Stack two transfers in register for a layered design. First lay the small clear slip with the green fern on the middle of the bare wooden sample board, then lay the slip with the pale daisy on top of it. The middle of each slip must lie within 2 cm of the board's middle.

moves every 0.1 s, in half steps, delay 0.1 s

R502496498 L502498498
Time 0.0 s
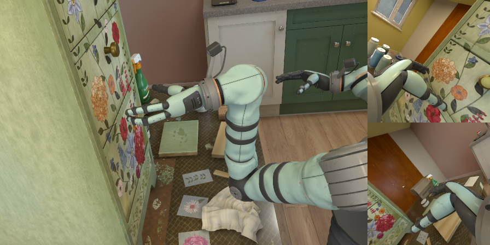C534 R565621461406509466466502594081t513490603i518589604m503590605e668668455 L473579387410508542542496591081t513510603i518411604m503411605e525649393

Lt500501500i500498500
R500498498 Lt500507497i500492496m500495498
L500496498t500513493i500486493m500489494
Lt499517489i500482488m500482489
Lt500515488i500485489m500487490
Li500490491m500491492
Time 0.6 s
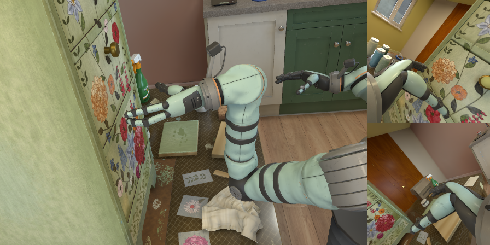C534 R565621461406509466466503594081t513490603i518589604m503590605e668668455 L473579387410508542542496591081t512524596i518397597m503397598e524649394

Lt500505495i500493493m500494494
Lt500502498m500496497
Li500501499m500499500
R502496500 L505506505495502493500t500494505i500514510m500507506
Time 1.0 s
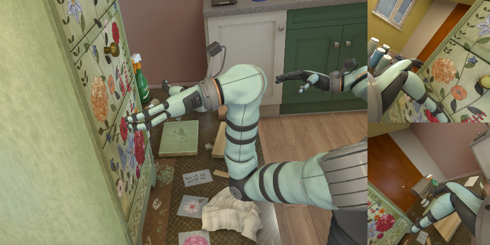C534 R565621461406509466466503594081t513490603i518589604m503590605e668668455 L473579387410508542542496591081t512531589i518389590m503390591e524649394

R504496503 L511522518485506481500t500489509m500512509
R507498507500502500500 L517538533480508474500i500513509m500512509
R508498512500504500500 L523554545478506472500t500492506i500508505m500512508
R511496516500506500500 L524564551478506472500t500495503i500507504m500505503e549524510
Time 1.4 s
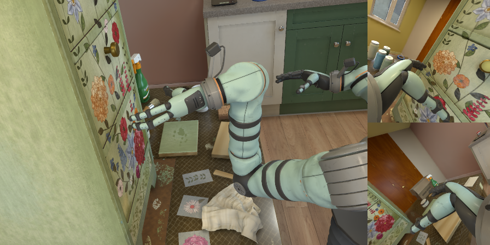C534 R566621463406509467467503594081t513490603i518589604m503590605e669667456 L476587392414526544545499589081t512522597i518404601m503401600e532650398

R515496521500508500500 L524566551478508472500t500495502m500506503e550524506
R516498523500510500500 L524566551480508472500t500495503e551518509
R518498527500510500500 L522566550481508470500t500495503i500502501m500501501e544518504
R521498530500510500500 L521566552479508470500t500494501i500508502m500505501e529516495
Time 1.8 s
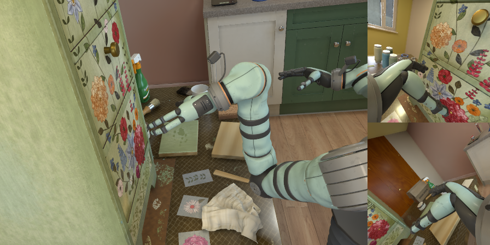C534 R569621468404509473473503596081t513490603i518589604m503590605e672667455 L481603404425551542550504586081t512516601i518409604m503408604e542655399

R523496532502512500500 L522568550478508472500t501500500i500501500m500501501e520516491
R524496535502512500500 L520568548478508472500t500498500i500498499e519514495
R526496535500512500500 L518568550479508470500t500500501m500499500e518510499
R528496535500514500500 L520568550481508470500e518506499
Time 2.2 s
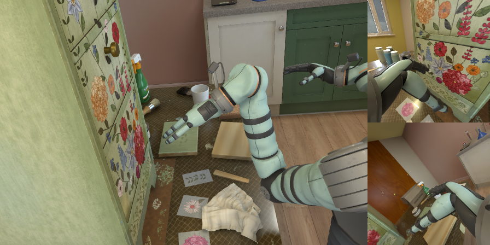C534 R574621477402509481481502598081t513490603i518589604m503590605e676667455 L486620416440572535556507583081t513513602i518411604m503409605e547658397

R529498533500514500500 L520570550480510472500e518504499
R529498531500512500500 L516570547480510472500e518502503
R529498531500512500500 L516572547481508470500e517498507
R527496529500512502500 L515572545481508470500e518494511
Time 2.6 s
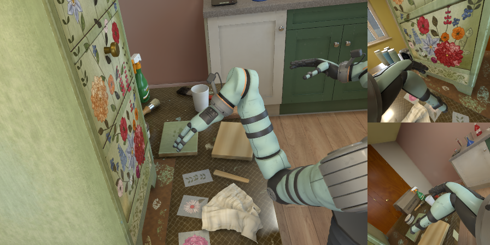C534 R581621485401509490491503600081t513490603i518589604m503590605e681666454 L491637427459588525563507578081t513512603i518410603m503409605e551659398

R526496525500512502500 L515574545480508472500e518492513
R525496522500510500500 L513576545480508472500e512490514
R521496520502510500500 L509576542480508472500e504488515
R518498515502508500500 L506570534480508472500e496484513
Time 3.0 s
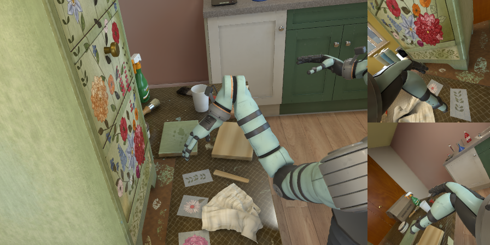C534 R586621491400509499499503600081t513490603i518589604m503590605e684666453 L494655437481598511568505573081t513512603i518410603m503409605e554657401

R514498511500506500500 L502564525480508472500
R511496506 L499552518487506480500
R508496503500502500500 L497540508495502491500
L496522501e481506491
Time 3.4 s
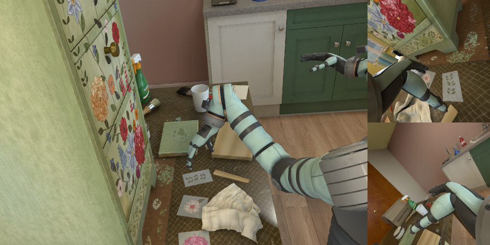C534 R589621494400508503503502600081t513490603i518589604m503590605e685666452 L495669443498600498572502569081t513512603i518410603m503409605e552654402

L498506498
hold
L498498498
hold
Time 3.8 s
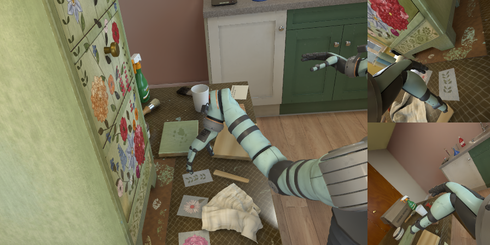C534 R590621494400508503503502600081t513490603i518589604m503590605e685666452 L495671443498600498572502569081t513512603i518410603m503409605e551655401

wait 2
L501496496
R501494496 L501494496
R501494494 L501494496
hold
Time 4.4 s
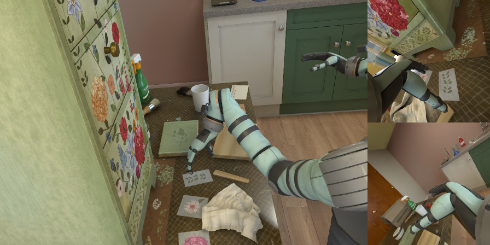C534 R590621494400508503503502600081t513490603i518589604m503590605e685666452 L495671443498600499572502569081t513512603i518410603m503409605e551655401

hold
hold
L498506500
L496516501
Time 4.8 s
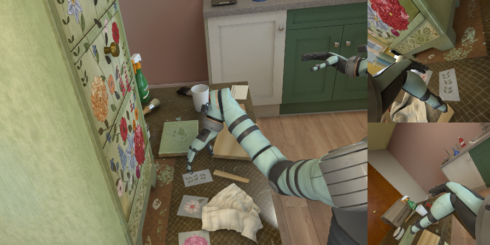C534 R590621494400508503503502600081t513490603i518589604m503590605e685666452 L495672443498600499572502569081t513512603i518410603m503409605e551655401

L494526501
L491532503e472508485
L493536503e467508482
L494536501500500500500
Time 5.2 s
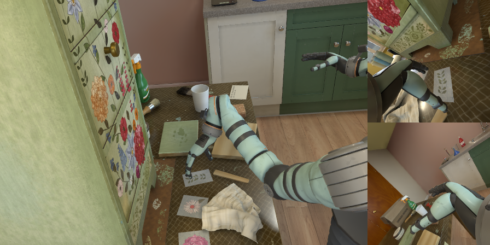C534 R590621494400509503503503600081t513490603i518589604m503590605e685666452 L493679444498600498572503570081t513512603i518410603m503409605e546657398

L496530501500500502500
R500496498 L498524500
L500520498e500500498
L500514498e504500503
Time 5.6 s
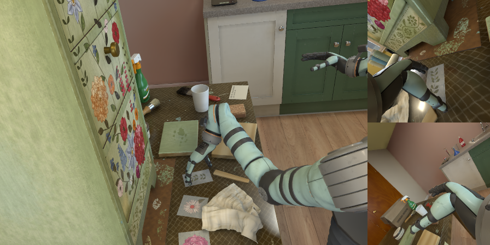C534 R590620494400508503503502600081t513490603i518589604m503590605e685666452 L493686444497600498572504570081t513512603i518410603m503409605e544658396

L500506498
hold
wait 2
L500502498498500502500
L500504498
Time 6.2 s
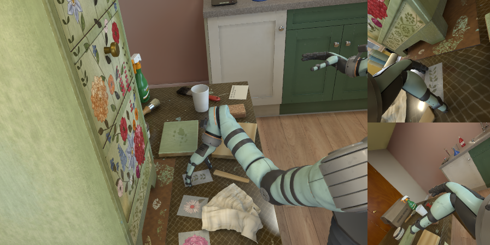C534 R590621494400508503503502600081t513490603i518589604m503590605e685666452 L493686445497600498572503570081t513512603i518410603m503409605e545658397

L500504498498500502500
hold
Lt501498500
hold
L499504496t501495502i500502501m500503501
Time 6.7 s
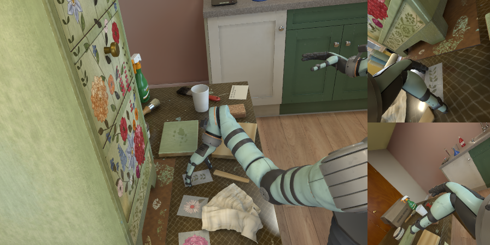C534 R590620494400508503503502600081t513490603i518589604m503590605e685666452 L492686445497600497572504570081t512513602i518410603m503409605e544658397

L488504486t501490503i500507502m500505501
L478504474t500489503i500509502
L482504477t500493502i500503501m500505500
Lt500498501i500502500m500501500e498502498
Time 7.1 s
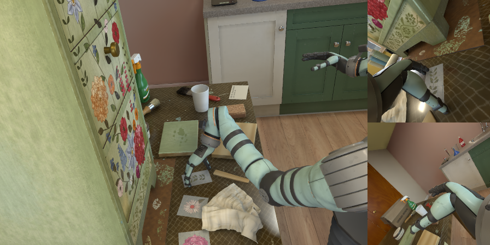C534 R590621494400508503503503600081t513490603i518589604m503590605e685666452 L490686442496600497572505569081t513514602i518417605m503415605e543659395

L493506493t500492503i500503501m500501501
Lt500484505i500508501m500502501
Lt501479506i500510501m500503501
L497506493
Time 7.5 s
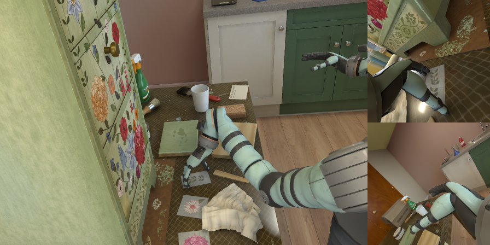C534 R590620494400508503503502600081t513490603i518589604m503590605e685666452 L490686442496600497572505570081t512515601i518420606m503418605e544659395

L493506493m500504500
L491506490i500506500
L492506488t501480505m500504500
L490506488i500505500
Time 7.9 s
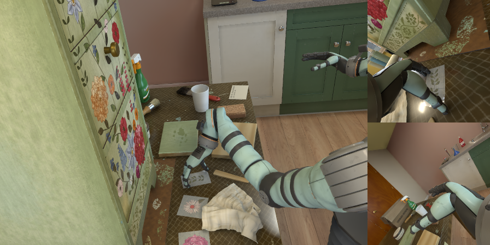C534 R590621494400508503503503600081t513490603i518589604m503590605e685666452 L489686441496600497572505569079t512514602i517424606m503421605e543659395

L490506488t501479505i500505500m500503500
L490508486
Lt501483503
L495508493t501480503i500504500m500504500
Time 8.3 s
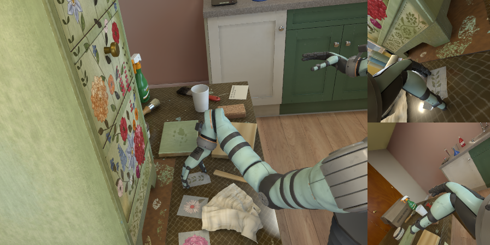C534 R590620494400508503503502600081t513490603i518589604m503590605e685666452 L488686440496600497572505569069t512509604i517430606m503424605e543659394

L495508493t501480502
hold
Lt501480502i500505500m500502500
Lt501480502m500502500
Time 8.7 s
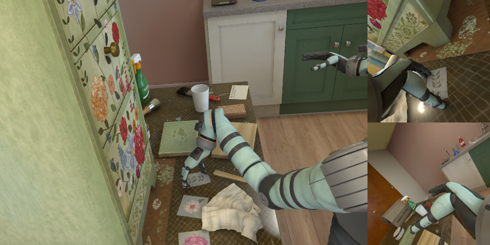C534 R590620494400508503503502600081t513490603i518589604m503590605e685666452 L488686440497600498572504569065t512507604i517431606m503428605e543659394

Lt501479501i500505499m500503499
Li500505499
Lt501480501i500505499m500502500
L510502504t501480500i500504499m500503500
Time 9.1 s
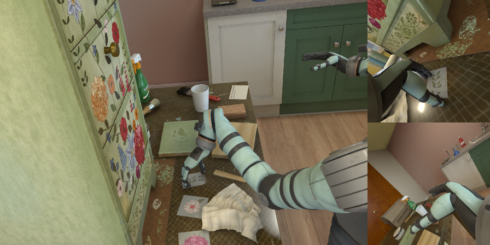C534 R590620494400508503503502600081t513490603i518589604m503590605e685666452 L488686440497600498572503570056t512501604i517436605m503430604e543659394

L524496514498500500500t501483500i500503500
L522494514t500486499i500503500m500504500
L513494508500500500500t500490499i500506500m500507500e497494504
L508494503t500491499i500507499m500508500e490496500
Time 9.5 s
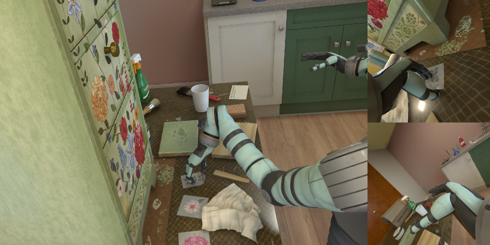C534 R590621494400509503503503600081t513490603i518589604m503590605e685666452 L492685443498600498572502570033t513483604i517440605m503435605e545658396

L506496501t500493499i500507499m500508500e492496501
L506496503t499500501i501498501m500501501
L505496505t499501500i501498501m500499500
L505498505t500496500i500501500m500501500
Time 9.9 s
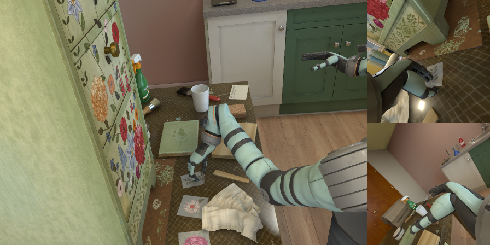C534 R590620494400508503503502600081t513490603i518589604m503590605e685666452 L493685444498600498572503570025t513479604i518443605m503440605e545658396

L506498503t500498500i500503500m500504500
L508498503498500502500t500497500i500504500
L507498505497500504500t500497500m500504500e493494503
L507496505497500504500i500504500m500505500e489494502
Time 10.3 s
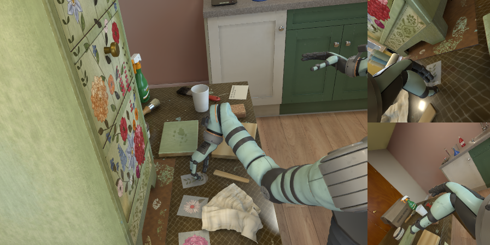C534 R590620494400508503503502600081t513490603i518589604m503590605e685666452 L494685446497600497572505569018t513476604i518447605m503444605e545657397

L506496503495500505500i500504500m500505500
L504498501498500502500t499497500i500504500m500505500
L502498500503500496500i500504500m500505500
L500498498505500497500t500497500i500504500m500505500
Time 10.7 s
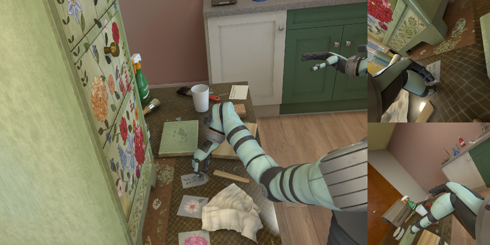C534 R590620494400508503503502600081t513490603i518589604m503590605e685666452 L495685447496600495572506569010t513473604i518451605m503450605e545657398

Lt500497500i500504500m500505500
Lt500497500i500504500m500505500
Lt500497500i500505500m500505500
Lt500497501i500505500m500505500
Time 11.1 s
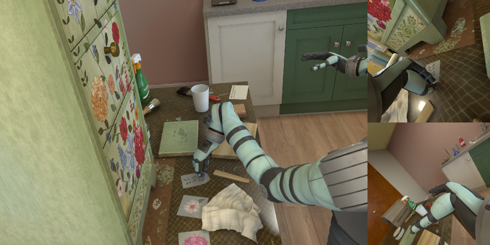C534 R590620494400508503503502600081t513490603i518589604m503590605e685666452 L495685447496600497572505569001t513469604i518455605m503456606e545657398

Lt500497500i500505499m500506499
Lt500496500i500505498m500506499
L502492498t500494499
L500482498t500496500i500501500m500502499
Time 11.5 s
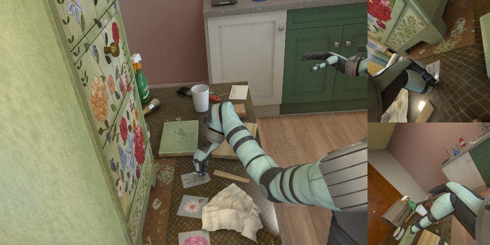C534 R590620494400508503503502600081t513490603i518589604m503590605e685666452 L495685447496600497572505569000t513469605i518459605m503459606e545657398

L500468498t501491497i499504499m501504498
L500456498t501486495i498508497m501506497
L502442498t501483493i498511495m501508496
L502430500
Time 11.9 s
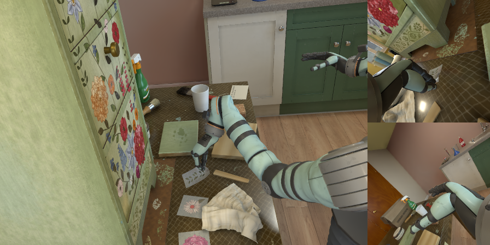C534 R590620494400508503503502600081t513490603i518589604m503590605e685666452 L495675447496600497572505569000t513468605i517458605m503460606e548654401

L506430503m501506497
L509430510t502484494
L510440512
L514454515
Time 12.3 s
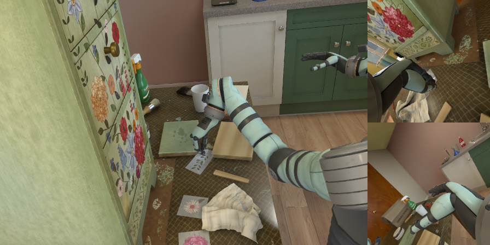C534 R590621494400508503503503600081t513490603i518589604m503590605e685666452 L497661449497600497572505569000t513467605i516458605m504461606e553647408

L512470512
hold
hold
hold
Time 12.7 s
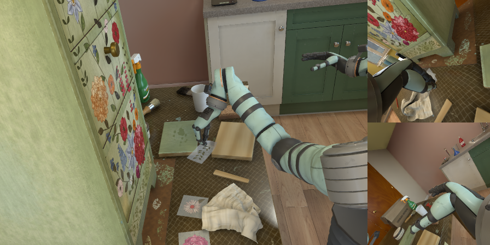C534 R590621494400508503503502600081t513490603i518589604m503590605e685666452 L498658451496600497572505569000t513467605i516458605m504461606e554644411

hold
L509494510500516500500
L520490526500530498500
L529488542500534498500
L534486550502536498500e486494502
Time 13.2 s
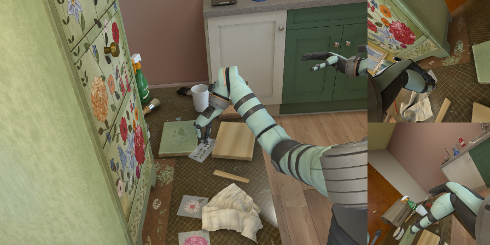C534 R590620494400508503503502600081t513490603i518589604m503590605e685666452 L501657455496600497581505558000t513467605i516458605m504461606e554645410

L537486555502536498500e479492503
L537488555500536498500e477486504
L537490555500536498500e473484505
L537492555502536498500e467480504
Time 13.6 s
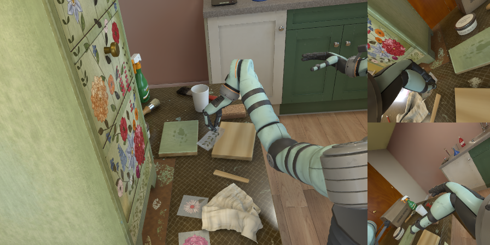C534 R590620494400508503503502600081t513490603i518589604m503590605e685666452 L510654468496600498594504533000t513467605i516458605m504462605e550643411

L537496555502536498500e461474505
L539500555503534496500e460466507
L537506555503534496500
L536510553503536496500
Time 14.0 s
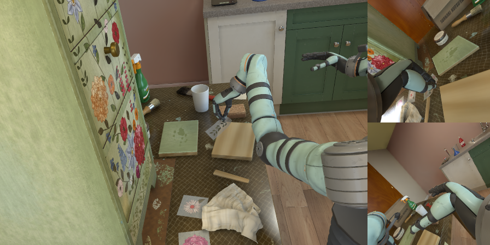C534 R590620494400508503503502600081t513490603i518589604m503590605e685666452 L518655481497600499600504507000t513467605i516459605m504462605e543636413

L527516541503536496500
L521522530503534496500
L513524518502520498500
L507524507
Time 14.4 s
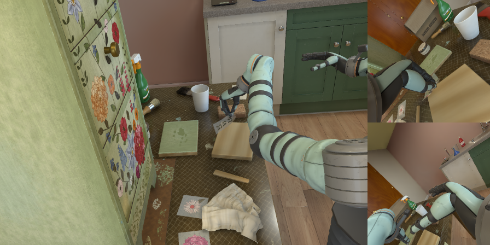C534 R590621494400508503503503600081t513490603i518589604m503590605e685666452 L524660490498600500598502482000t513466605i516459605m504462605e540634413

L514532500
L521542494
L524546492
L522544492
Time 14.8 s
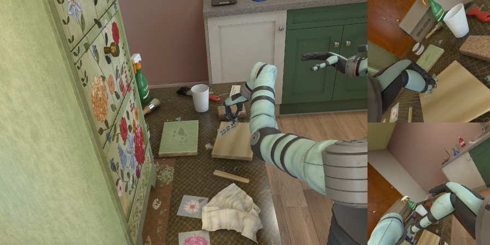C534 R590621494400508503503503600081t513490603i518589604m503590605e685666452 L528669491498600500598502481000t513466605i516459605m504462605e542638412

L515536493
L511526494
L505512497e496498501
Le493494503
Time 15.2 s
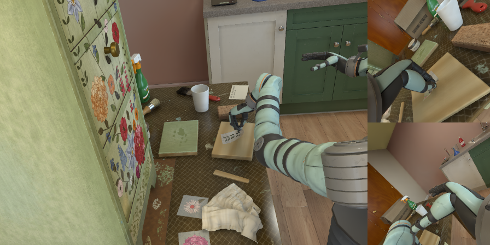C534 R590621494400508503503502600081t513490603i518589604m503590605e685666452 L531676490498600500598502481000t513466605i516459605m504462605e543640411

hold
hold
L505500495
L510504491
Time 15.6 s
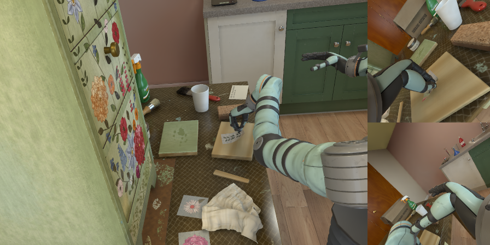C534 R590620494400508503503502600081t513490603i518589604m503590605e685666453 L531677490498600500598502482000t513466605i516459605m504462605e543640411

L508506491
L505510493
L505508495
L503504496
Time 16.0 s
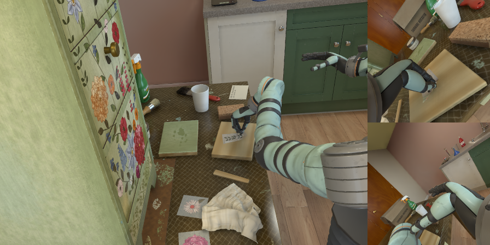C534 R590621494400508503503502600081t513490603i518589604m503590605e685666453 L533679489498600500598502482000t513466605i516459605m504462605e544642410

L501502496500502498500t500491496i501505498m500499499
L499498496t500496498i501501499m499496499
L499496496500500498500t499506500i501489501m499487501
L498494498t499513500i501484500m500485500
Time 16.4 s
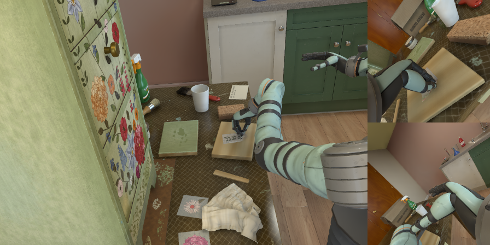C534 R590621494400508503503502600081t513490603i518589604m503590605e685666453 L533680489499600500598501481000t514466604i517458605m504460604e544642410

Lt499515500i501482499m500483501
Lt500510500i500490499m500490500
Lt500504500i500497500
hold
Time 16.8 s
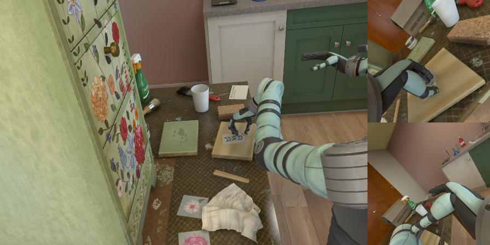C534 R590621494400508503503503600081t513490603i518589604m503590605e685666453 L533680489499600500598501481025t513480604i518441604m503443605e544642410

Lt500502500i500499501m500497500
L501488496t500503500i500497500m500496500
L499478496
L499466496t500506500i500494500m500494500
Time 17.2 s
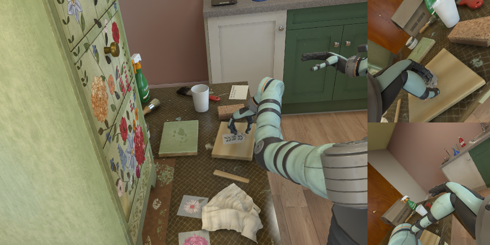C534 R590621494400508503503502600081t513490603i518589604m503590605e685666453 L533678489499600501598501481030t513482604i518439605m503439605e543642410

L499456496498498500500t500503500i500497500m500498500
L494452487498492500500t500507500i500493500m500493500
L488454474500484500500t500511500i500489500m500489500
L476458451500480500500t500516500i500485500m500484500
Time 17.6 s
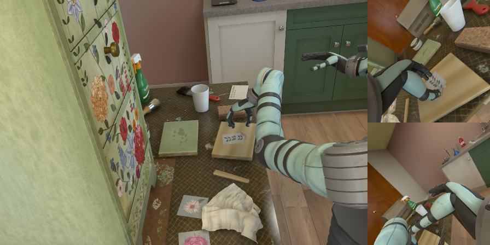C534 R590621494400508503503503600081t513490603i518589604m503590605e685666452 L532668486500600500599500487045t513489604i518432605m503432605e545641411

L462462428500480500500t500518500i500483500m500482500e503538472
L453472417500478502500t500518498i500484498m500482499e502546466
L450480414500478502500t500513498i500488498e518546469
L450488414498480502500e535546472
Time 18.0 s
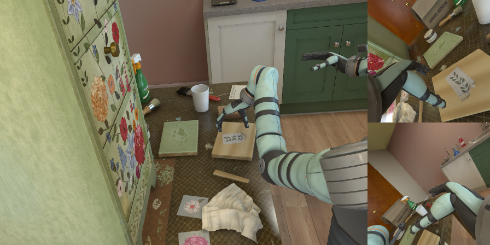C534 R590621494400509503503502600081t513490603i518589604m503590605e685666452 L522662470500600501600500503081t512509603i518412604m503411605e547652403

L450492412498480502500e537540472
L450498410498478502500e527534472
L450500412498478502500e515528472
L450504412498478502500e505526470
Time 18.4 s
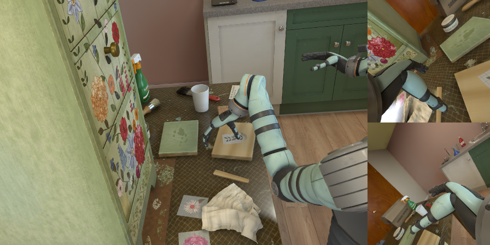C534 R590620494400508503503502600081t513490603i518589604m503590605e685666452 L511661451500600501598500519081t512513602i518409603m503409604e554660397

L450508412498480502500e497526469
L450510414498480502500
L452514415498478502500
L452518415498480502500
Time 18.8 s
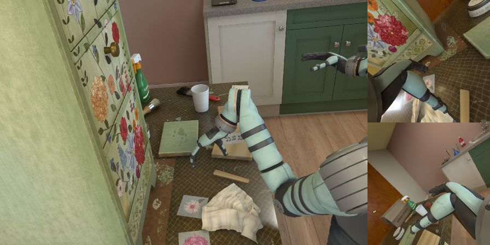C534 R590621494400508503503502600081t513490603i518589604m503590605e685666452 L500664432499600500594501534081t512513602i518409603m503409604e553666390

L453522419500480502500
L461528430500480502500e477520457
L469530444498480502500e482516462
L478530462e493512470
